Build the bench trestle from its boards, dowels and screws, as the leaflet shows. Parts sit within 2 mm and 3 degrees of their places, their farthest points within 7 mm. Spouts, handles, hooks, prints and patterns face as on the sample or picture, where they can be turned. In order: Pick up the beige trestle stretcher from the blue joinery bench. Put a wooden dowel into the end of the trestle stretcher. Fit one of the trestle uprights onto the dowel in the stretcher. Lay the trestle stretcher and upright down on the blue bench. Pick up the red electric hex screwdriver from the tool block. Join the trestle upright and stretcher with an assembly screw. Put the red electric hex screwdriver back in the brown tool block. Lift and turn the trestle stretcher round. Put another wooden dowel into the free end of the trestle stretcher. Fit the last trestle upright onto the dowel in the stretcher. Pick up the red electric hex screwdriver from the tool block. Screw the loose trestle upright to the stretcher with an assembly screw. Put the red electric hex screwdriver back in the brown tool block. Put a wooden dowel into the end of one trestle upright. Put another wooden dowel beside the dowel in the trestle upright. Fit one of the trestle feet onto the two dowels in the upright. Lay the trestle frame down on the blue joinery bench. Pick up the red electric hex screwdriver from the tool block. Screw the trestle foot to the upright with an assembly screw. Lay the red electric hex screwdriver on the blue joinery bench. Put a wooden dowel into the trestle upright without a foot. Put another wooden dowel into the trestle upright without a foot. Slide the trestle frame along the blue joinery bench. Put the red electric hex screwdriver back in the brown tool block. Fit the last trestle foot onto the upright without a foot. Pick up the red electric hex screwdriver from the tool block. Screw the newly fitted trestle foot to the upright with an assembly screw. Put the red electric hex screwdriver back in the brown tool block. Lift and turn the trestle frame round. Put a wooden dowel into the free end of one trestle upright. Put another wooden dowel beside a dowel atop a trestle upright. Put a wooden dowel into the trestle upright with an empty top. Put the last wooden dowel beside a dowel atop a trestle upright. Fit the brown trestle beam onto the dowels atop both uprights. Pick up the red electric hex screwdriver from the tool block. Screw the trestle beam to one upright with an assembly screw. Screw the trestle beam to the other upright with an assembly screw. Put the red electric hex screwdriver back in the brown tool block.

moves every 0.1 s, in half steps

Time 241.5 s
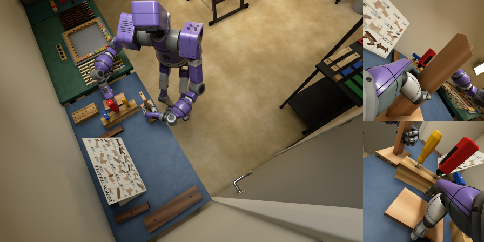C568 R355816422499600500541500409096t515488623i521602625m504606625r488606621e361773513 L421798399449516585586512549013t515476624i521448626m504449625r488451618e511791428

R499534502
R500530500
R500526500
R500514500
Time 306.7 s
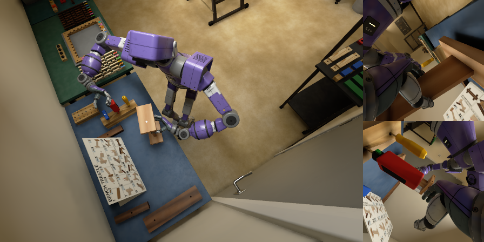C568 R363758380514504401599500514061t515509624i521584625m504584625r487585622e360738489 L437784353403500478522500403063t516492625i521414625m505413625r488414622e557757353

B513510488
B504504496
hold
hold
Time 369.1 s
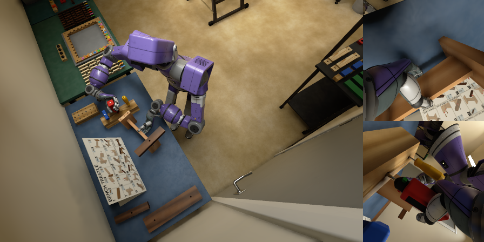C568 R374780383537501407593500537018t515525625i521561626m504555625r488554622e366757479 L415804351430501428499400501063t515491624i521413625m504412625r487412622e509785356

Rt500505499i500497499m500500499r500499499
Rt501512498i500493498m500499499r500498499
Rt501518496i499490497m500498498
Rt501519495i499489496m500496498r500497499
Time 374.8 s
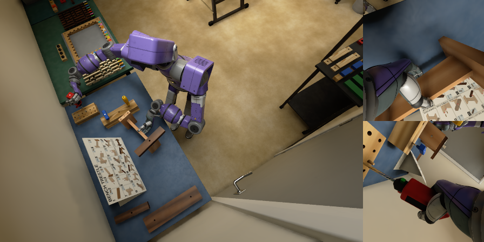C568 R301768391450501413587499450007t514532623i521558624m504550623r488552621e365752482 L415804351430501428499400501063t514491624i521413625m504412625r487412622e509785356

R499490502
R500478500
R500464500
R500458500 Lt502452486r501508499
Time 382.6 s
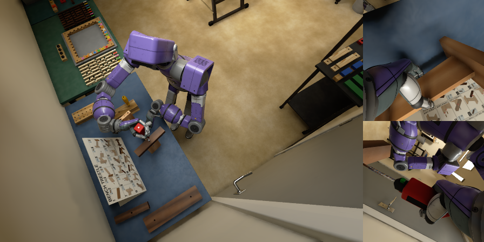C568 R444730322572509431569499572000t514538620i520555622m506544620r488549619e370747400 L415805351430500428499400501063t515494624i522416626m504416625r487416621e509785356

R497520496
R497520496
hold
hold
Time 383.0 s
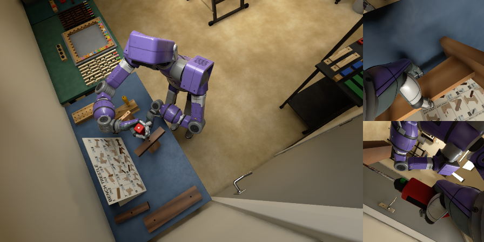C568 R444730322572509432569499573000t514538620i520555622m506544620r488549619e370747400 L415805351430500428499400501063t515494624i522416625m504416625r487416621e509785356

hold
hold
hold
hold
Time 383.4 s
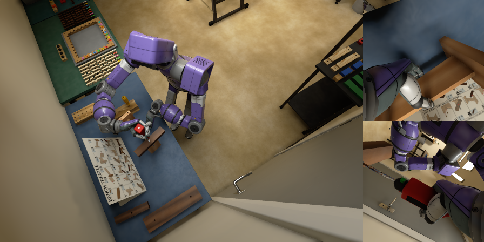C568 R444731322573509432569499573000t514538620i520555622m506544620r488549619e370747400 L415805351430500428499400501063t515494624i522416625m504416625r487416621e509785356

hold
hold
hold
R497512496
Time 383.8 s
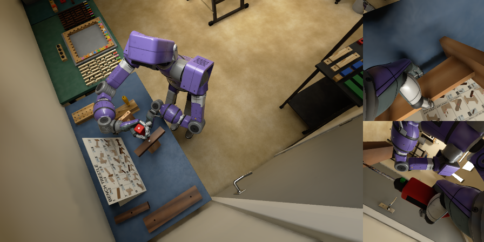C568 R444731322573509432568499573000t514538620i520554622m506544620r488549619e370748400 L415805351430500428499400501063t515494624i522416625m504416625r487415621e509785356

R496514495
R496516495
hold
R497514496
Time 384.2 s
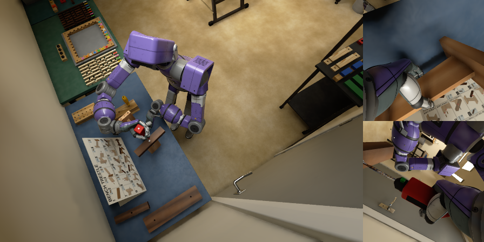C568 R444732321573509432568499573000t514538620i520554622m506544620r488549619e371748400 L415805351430500428499400501063t515494624i522416625m504416625r487415621e509785356

R497514496
R497514496
R497514496
R496514498
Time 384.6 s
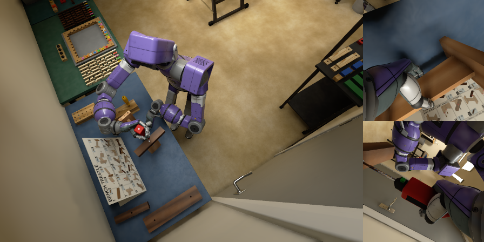C568 R444733321573509432568499573000t514538620i520554622m506544620r488549619e371748400 L415805351430500428499400501063t515494624i522416625m504416625r487415621e509785356

R496514498 Lt503444482i498529495m501515497r501507500
R497514496
R497514496t506537478
R497516496
hold
R497518496
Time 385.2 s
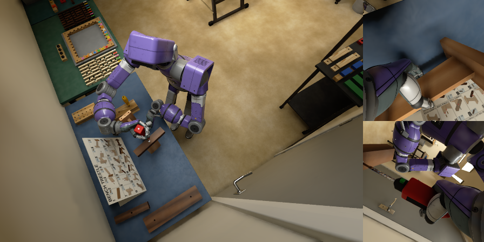C568 R444733322574509433567499574000t514538620i520553622m506544620r488549619e371748400 L415805352430500428499400501063t515494624i521416625m504415625r488416621e510785356

hold
hold
R497520494
R497522494
hold
R497524496
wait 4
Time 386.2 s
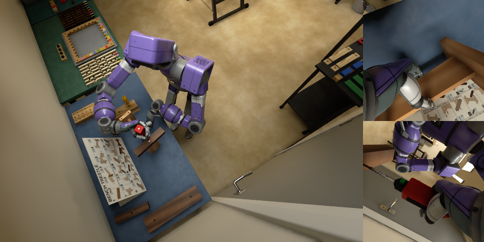C568 R444733322574510433567499574000t513538620i520553622m506544620r488550619e371748400 L415805352430500428499400501063t515494624i521416625m504416625r488416621e510785356

R498514499501506498500
R499504502501502498500
R501502503499496497500
R501500503501488498500
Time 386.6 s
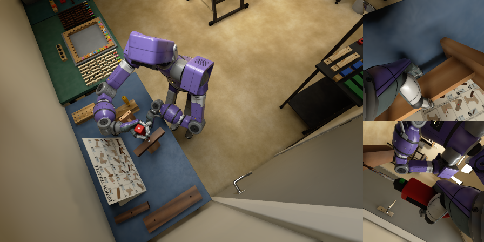C568 R444733322577509437564500577000t514538620i520553622m506544620r488550619e371748399 L415805352430500428499400501063t515494624i521416625m504416625r488416621e510785356

R503500504503484499500 L500500500
R503498504503484499500 L501494498
R501498503503490499500 L501494498t502443481
L500494500
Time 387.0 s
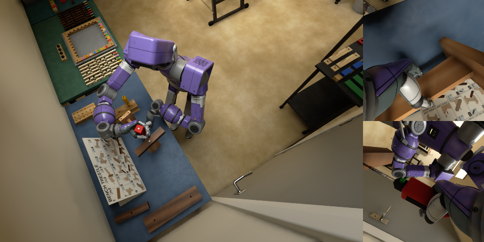C568 R445733323583509445556499583000t515538620i520553622m506544620r488549619e374747396 L415804352430501428498400501063t515492624i520414626m504414625r487414622e509785356

R501500503503500499500 L500496500
Lt503446482i500533494m501519497r500508499
R500500500
hold
R500498500t506535480i499480491m499498499r500499500
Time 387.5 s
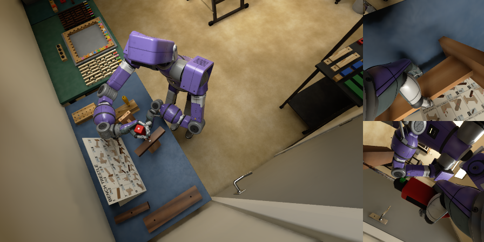C568 R445733323583508445556499583000t515538620i520553622m506544620r488549619e374747396 L415804351431500428499400501063t515491624i521413626m504413625r487413622e509785356

R499482502t504529486i499484493m499500500r500500501
R497466505t503523491i499488496m499502501r500501501
R483466520503504495500t501519493i498491497m500503502
R464472538502510488500t500517495i497492498m500503502
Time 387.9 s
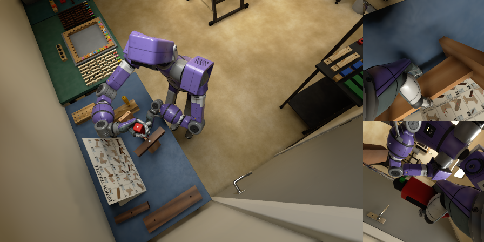C568 R444727325582507444557497582000t515537621i521555623m505546620r488551620e373745396 L415804351431500428499400501063t515491624i521413626m504413625r487413622e509785356

R442486558501516480500t500515496i500491498m500503502
R431494570502518479500t501513496i500491498
R427498574503518481500t501513496i500491497r500499500
R427498574502518483500t501512497
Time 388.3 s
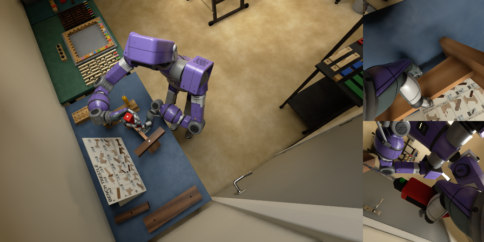C568 R429725338574497433566487574001t514537621i521557624m505549622r488552621e363753417 L415804351430501428499400501063t515491624i521413626m504413625r487413621e509785356

R427502574502518488500t501511497m500501500
R427504574503516490500i499491498
R427506574503514495500i499492498
R425510573504514497500t500510497e481476612
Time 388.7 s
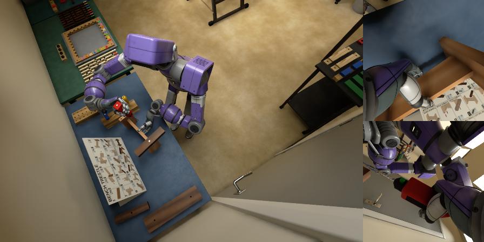C568 R413725354565493424574481565002t514536622i521558624m505549622r488552621e357754442 L415804351430501428499400501063t515491624i521413626m504413625r487413621e509785356

R423516572504512500500e485464610
R425522569504510505500e492458600
R424528562503510506500e497454587
R422536558502510508500e501450575
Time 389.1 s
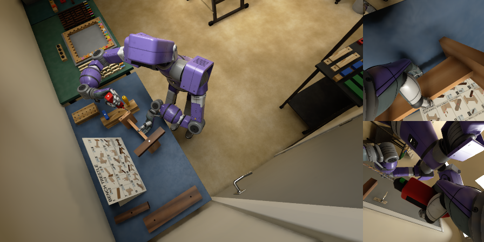C568 R396730368558496418580480557002t514536622i521558624m505550622r488552621e355745464 L415804351430500428499400501063t515491624i521413626m504413625r487413621e509785356

R422548554502508513500e500446559
R426556549502506517500
R435570542503504520500
R443580535502502522500
